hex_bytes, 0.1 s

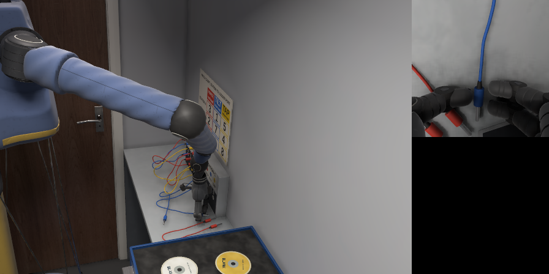R 40 1141 1490, 7 100 -1, 16 0 99, 20, tips 0 -22 159, 15 20 159, -15 21 160. Base. Camera 1144, 3 45 89, 100 -6 0

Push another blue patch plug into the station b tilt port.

802800804800800800E128008177F88007E87FE8007E2802800800800
